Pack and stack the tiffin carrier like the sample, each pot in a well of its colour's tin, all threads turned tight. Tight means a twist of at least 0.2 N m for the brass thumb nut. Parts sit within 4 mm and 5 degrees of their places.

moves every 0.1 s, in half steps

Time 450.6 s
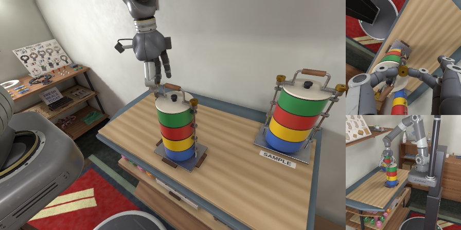C538 R478566376500600500507500600020t500476657i530596676m500519660r470595676e430438314

R502502501
hold
hold
hold
R496504499
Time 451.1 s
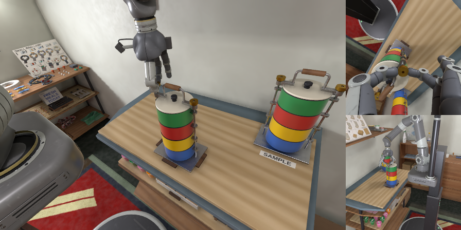C538 R478566376500600500507500600020t500476657i530596676m500519660r470595676e430438314

R492508498
R492510498
R494510498
R498512499
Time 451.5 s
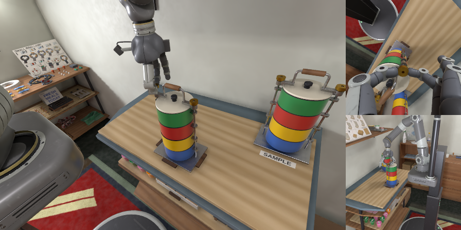C538 R477568375500600500507500600020t500476657i530596676m500519660r470595676e430438314

R499512502
R500512500
R500512500
R498514499
